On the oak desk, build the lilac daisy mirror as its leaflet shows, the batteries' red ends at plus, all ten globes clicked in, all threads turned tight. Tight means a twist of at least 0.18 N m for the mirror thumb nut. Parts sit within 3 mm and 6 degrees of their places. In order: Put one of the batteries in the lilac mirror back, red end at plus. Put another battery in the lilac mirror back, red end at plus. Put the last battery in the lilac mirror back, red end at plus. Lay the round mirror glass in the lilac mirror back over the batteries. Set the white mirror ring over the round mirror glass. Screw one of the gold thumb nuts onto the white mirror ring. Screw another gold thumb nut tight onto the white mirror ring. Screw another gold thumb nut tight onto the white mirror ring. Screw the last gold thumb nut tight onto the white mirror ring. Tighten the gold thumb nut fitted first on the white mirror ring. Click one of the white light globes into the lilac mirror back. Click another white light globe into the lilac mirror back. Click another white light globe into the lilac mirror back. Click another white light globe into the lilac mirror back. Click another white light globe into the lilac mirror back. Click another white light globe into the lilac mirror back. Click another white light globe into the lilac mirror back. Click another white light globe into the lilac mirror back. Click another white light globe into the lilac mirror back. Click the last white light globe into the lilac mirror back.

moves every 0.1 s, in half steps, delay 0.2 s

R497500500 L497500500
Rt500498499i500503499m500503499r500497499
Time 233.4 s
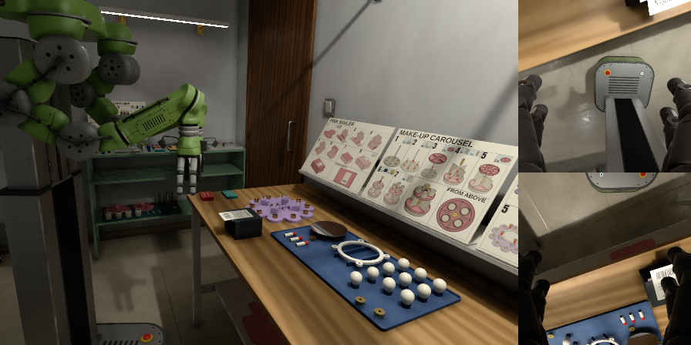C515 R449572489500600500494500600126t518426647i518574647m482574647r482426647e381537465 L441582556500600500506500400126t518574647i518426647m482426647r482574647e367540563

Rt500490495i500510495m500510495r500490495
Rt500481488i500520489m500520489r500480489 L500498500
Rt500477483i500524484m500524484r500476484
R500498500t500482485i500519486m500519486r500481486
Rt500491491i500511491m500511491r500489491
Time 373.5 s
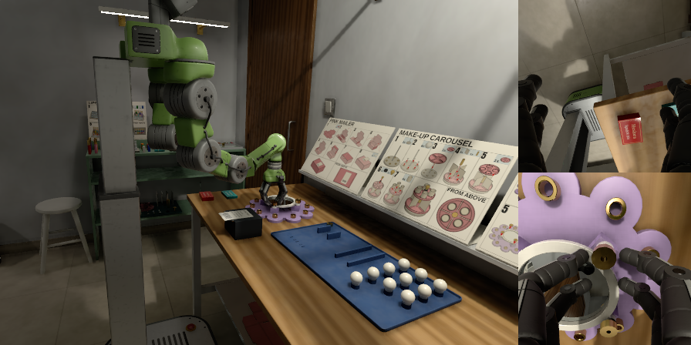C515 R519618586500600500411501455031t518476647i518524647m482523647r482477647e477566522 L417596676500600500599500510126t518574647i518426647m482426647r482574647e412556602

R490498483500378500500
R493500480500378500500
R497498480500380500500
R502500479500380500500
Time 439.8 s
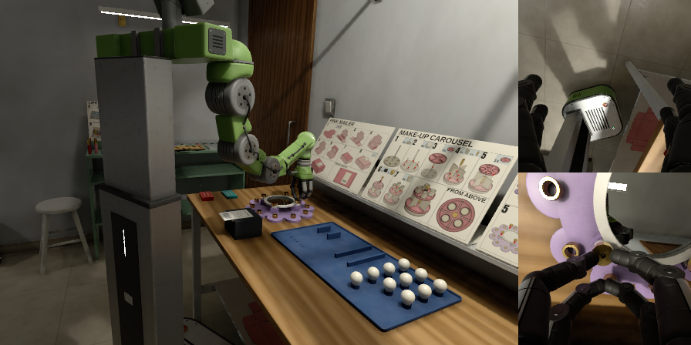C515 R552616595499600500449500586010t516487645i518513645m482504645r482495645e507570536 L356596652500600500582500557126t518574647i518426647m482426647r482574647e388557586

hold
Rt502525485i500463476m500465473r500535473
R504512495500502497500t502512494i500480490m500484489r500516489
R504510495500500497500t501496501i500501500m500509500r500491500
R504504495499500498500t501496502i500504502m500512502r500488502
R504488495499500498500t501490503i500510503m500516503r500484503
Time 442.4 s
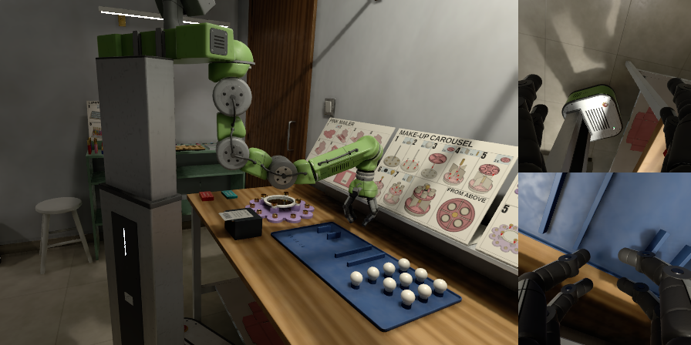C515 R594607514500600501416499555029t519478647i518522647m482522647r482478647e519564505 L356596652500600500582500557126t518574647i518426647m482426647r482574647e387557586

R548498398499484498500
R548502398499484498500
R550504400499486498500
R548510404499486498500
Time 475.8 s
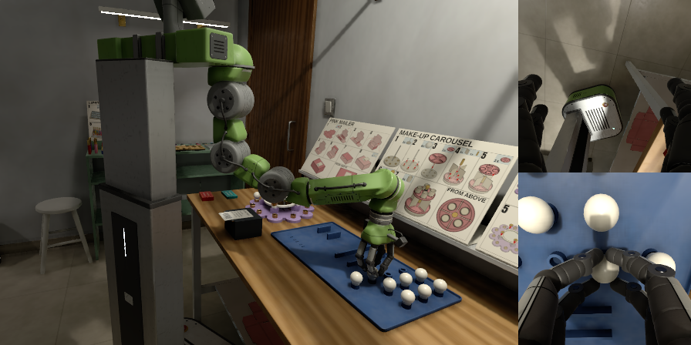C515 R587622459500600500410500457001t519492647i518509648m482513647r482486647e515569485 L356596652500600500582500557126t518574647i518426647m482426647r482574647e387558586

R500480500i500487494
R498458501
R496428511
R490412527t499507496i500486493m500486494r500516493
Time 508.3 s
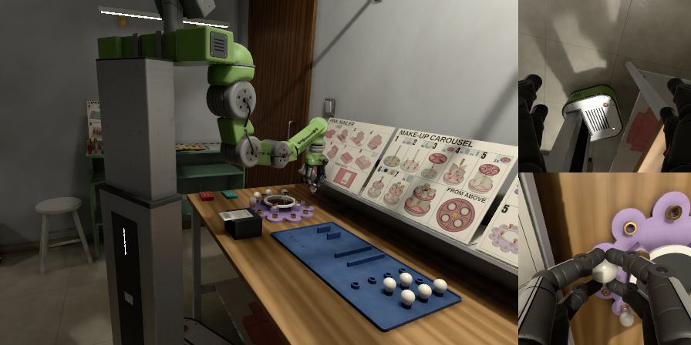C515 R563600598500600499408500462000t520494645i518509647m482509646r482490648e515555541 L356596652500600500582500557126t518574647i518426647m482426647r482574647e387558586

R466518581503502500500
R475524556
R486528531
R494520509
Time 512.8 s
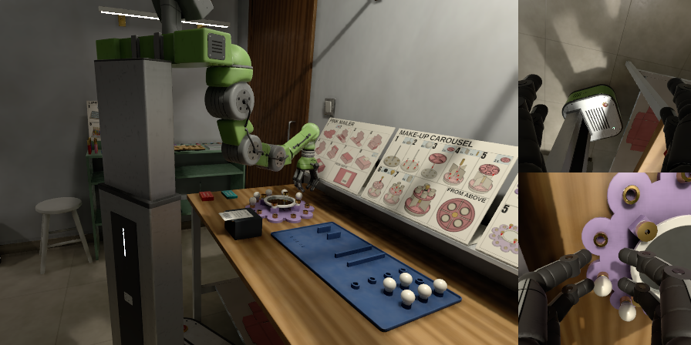C515 R559607603501600501407501463027t518479647i518523647m482523647r482480646e513561543 L356596652500600500582500557126t518574647i518426647m482426647r482574647e387558586

R550500394
R550500394498504504500
R547502397
R545504403r500498500
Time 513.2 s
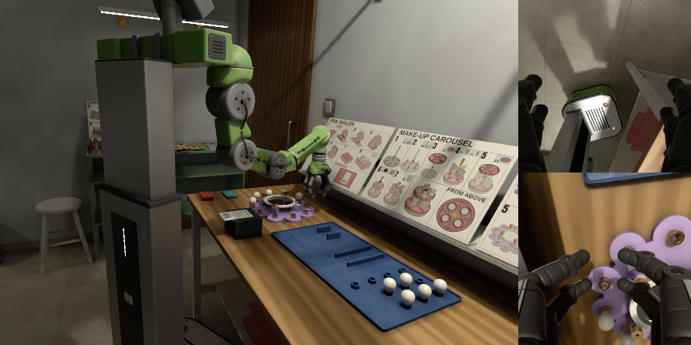C515 R568607583502600501407502464029t518477646i518522647m482522647r482477647e513564531 L356596652500600500582500557126t518574647i518426647m482426647r482574647e387558586

R535504423498502504500t500499500i500498499m500498499r500501499
R525502444t500506498i500491497m500491497r500510497
R514502469t500511496i500484494m500484494r500517494
Rt500513495i500482493m500482493r500519493
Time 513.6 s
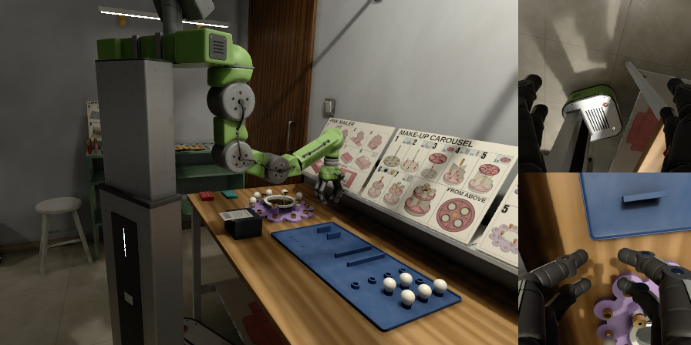C515 R576607564502600501406502465030t518476647i518522647m482521647r482476647e514565522 L356596652500600500582500557126t518574647i518426647m482426647r482574647e387558586

Rt500496502i500508503m500508503r500494502
hold
hold
Rm500506501
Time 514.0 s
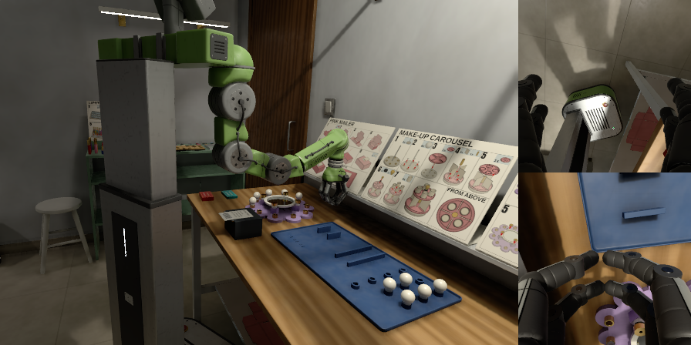C515 R578608561500600500406500466005t518486643i518507642m482508642r482491642e514565521 L357596652500600500582500557126t518574647i518426647m482426647r482574647e387558586

Rt500498501r500497501 B499498495
Rt500499500 B498494482
Rt500501500 B497487463
Rt500501500 B496481447
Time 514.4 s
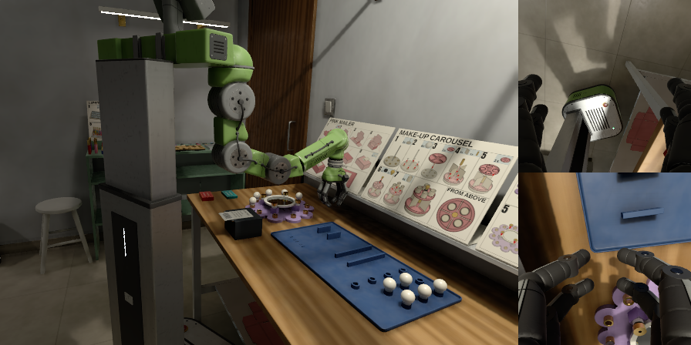C515 R578607560500600500406500466028t518477647i518521647m482521647r482479646e515565521 L357596652500600500583500556126t518574647i518426647m482426647r482574647e388558586

B494477438
B494477438
B495480444
B496486458
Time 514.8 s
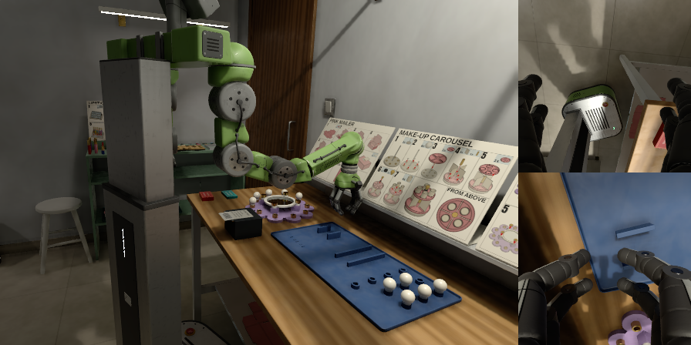C515 R587608534500600500402500479028t518478647i518522647m482522646r482478647e519565503 L380596655500600500589500545126t518574647i518426647m482426647r482574647e402558585

B498493478
hold
hold
hold
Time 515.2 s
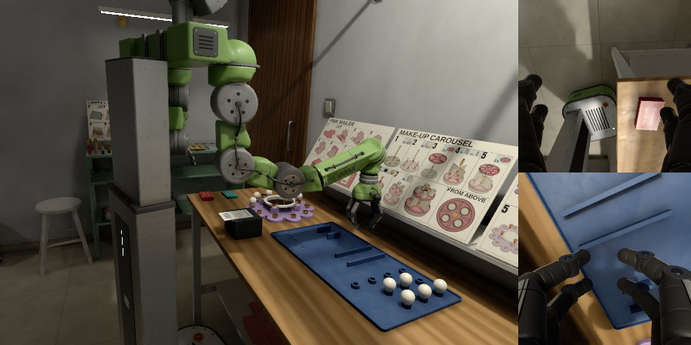C515 R593608508500600501400500491028t518478647i518522647m482522646r482478647e521565487 L403595653499600500594501533126t518574647i518426647m482426647r482574647e415558582

hold
hold
hold
hold
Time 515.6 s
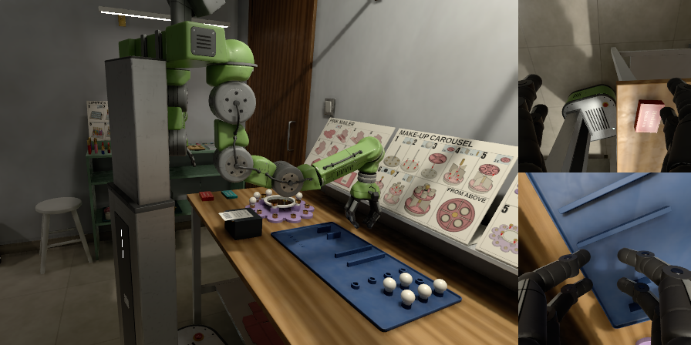C515 R592608509500600500400500491028t518478647i518522647m482522646r482478647e521565487 L402597655500600500594500533126t518574647i518426647m482426647r482574647e415558583

hold
R502498483
R509498463
R516500435500502500500
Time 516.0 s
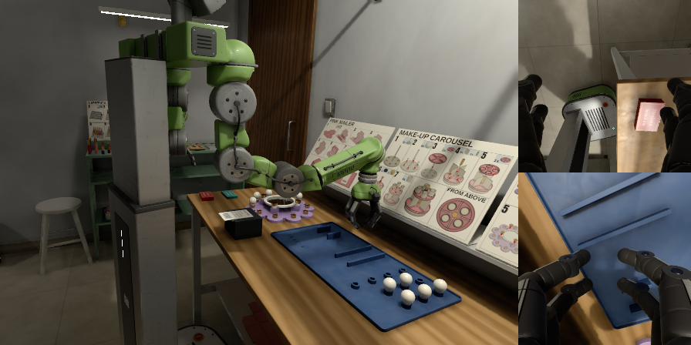C515 R592608509500600500400500491028t518478647i518522647m482522646r482478647e521565487 L402596654500600500594500533126t518574647i518426647m482426647r482574647e415558583

R522500416
R525500404500502500500
R526498398
R527498397
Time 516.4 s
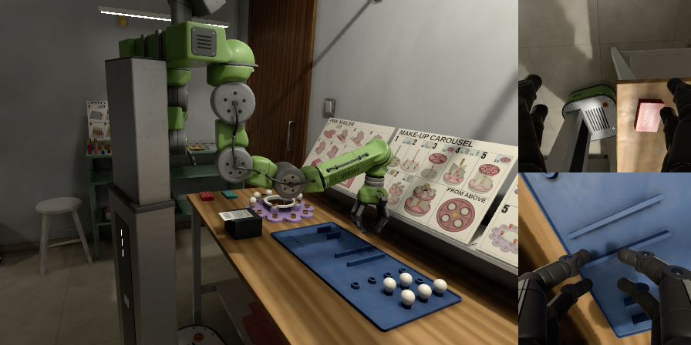C515 R595608497500600500400500492028t518478647i518522647m482522646r482478647e522564483 L402596655500600500594500533126t518574647i518426647m482426647r482574647e415558583

R527498397499502498500
R527500397
R526504398499502498500
R524512402
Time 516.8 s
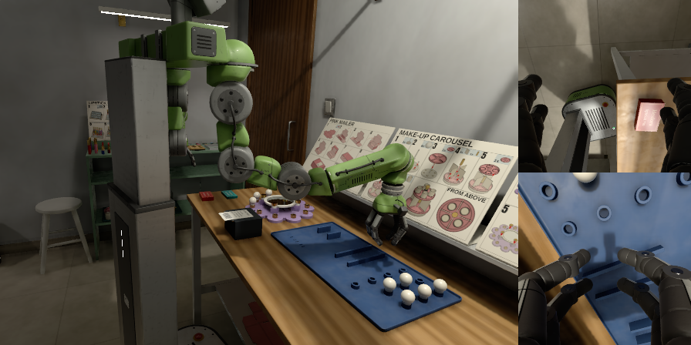C515 R601608477500600501400500493028t518478647i518522647m482522646r482478647e527562475 L402596654500600500594500534126t518574647i518426647m482426647r482574647e415558583

R522520413500502500500
R514526442
R507528472499502498500
R500520493
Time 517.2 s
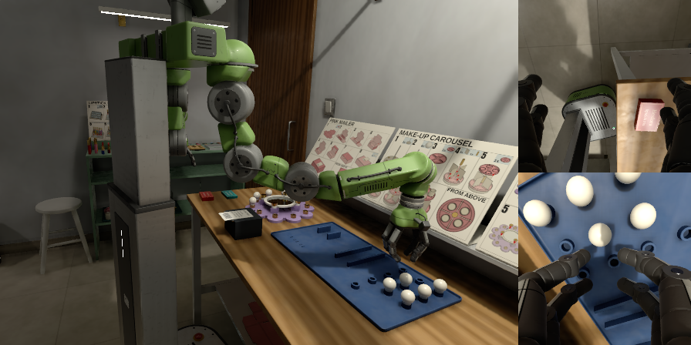C515 R607610457500600501400500494028t518478647i518522647m482522646r482478647e532560467 L402596654500600500594500533126t518574647i518426647m482426647r482574647e415558583

R499508498
R497502500
hold
hold
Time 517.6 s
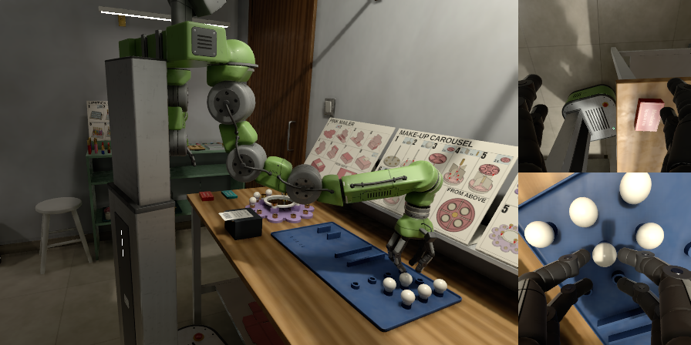C515 R608614453500600500400500495028t518478647i518522647m482522646r482478647e533562466 L402596654500600500594500533126t518574647i518426647m482426647r482574647e415558583

hold
hold
R499500498
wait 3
R498512497
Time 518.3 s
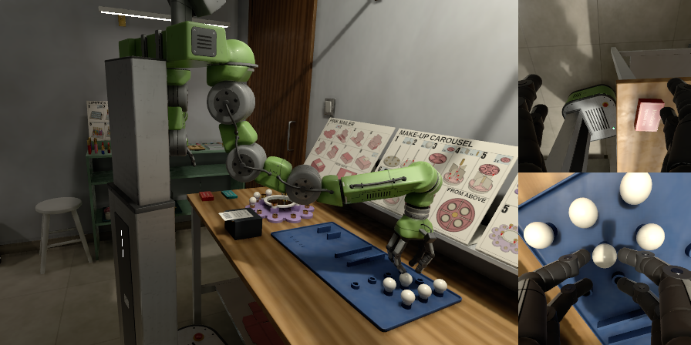C515 R608615453500600500400500495028t518478647i518522647m482522646r482478647e533562466 L402596654500600500594500533126t518574647i518426647m482426647r482574647e415558583

R496526495
R496536495
R498534497
R499520498
hold
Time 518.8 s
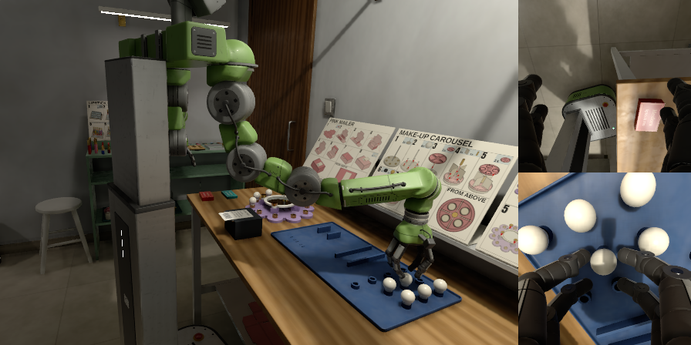C515 R608619452500600500400500495028t518478647i518522647m482522646r482478647e532564466 L402596654500600500594500533126t518574647i518426647m482426647r482574647e415558583

hold
Rt500504500i500497500m500498500r500503500
Rt500506500i500495500m500495500r500506500
Rt500506500i500494500
R499500498t500506500i500494500m500495500r500506500
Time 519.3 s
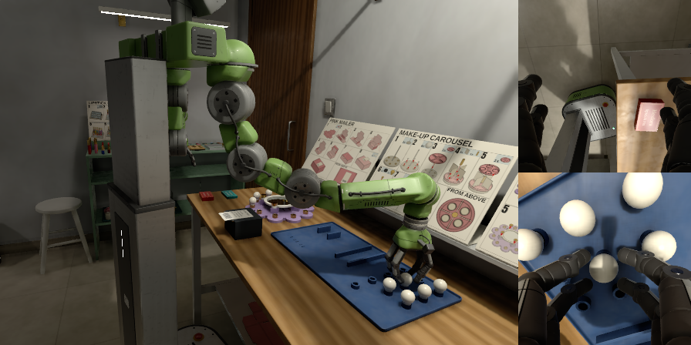C515 R608622452500600500400500495026t518479647i518521647m482522646r482478647e532565466 L402596654500600500594500533126t518574647i518426647m482426647r482574647e415558583

Rt500506500i500494500m500495500r500506500
Rt500506500i500494500m500495500r500506500
Rt500506500i500494500m500495500r500506500
Rt500506500i500494500m500498500r500501500
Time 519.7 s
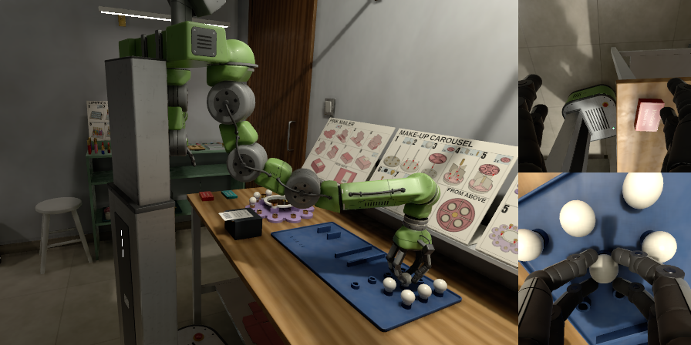C515 R608622452500600500400500495011t518487647i518514647m482516646r482485647e532565466 L402596654500600500594500533126t518574647i518426647m482426647r482574647e415558583

Rt500506499i500493499m500500499r500500499
Rt500503498i500496498m500497499r500504498
Rt500507496i500490495m500489496r500512495
Rt500511494i500485492m500484494r500518493
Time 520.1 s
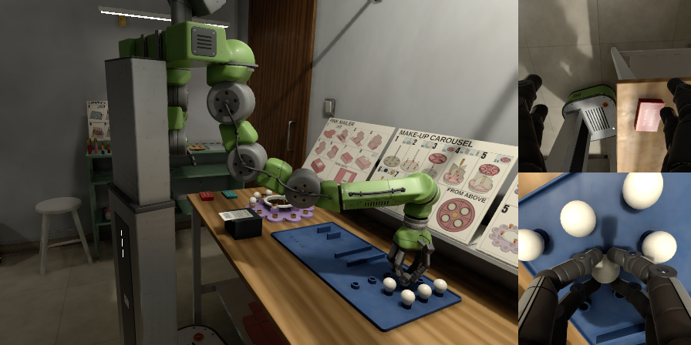C515 R608622452500600500400500495002t518492648i518510648m482514647r482487647e532565466 L402596654500600500594500533126t518574647i518426647m482426647r482574647e415558583

R497496500
R497480500
R498458501t500507497
R493430510500498500500
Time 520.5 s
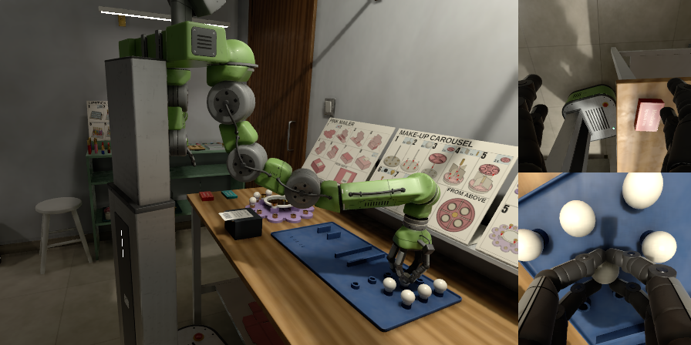C515 R608622452500600500400500495000t519495645i518508646m482512647r482489647e532565466 L402596654500600500594500533126t518574647i518426647m482426647r482574647e415558583

R485412524500494500500t500508496i500486493m500485493r500517492
R472416549500494500500t499509496i500484492m500483492r500519491
R460436573500492503500t499510495i500482491m500481491r500521490
R449460591500492503500i500481490m500480490r500522489
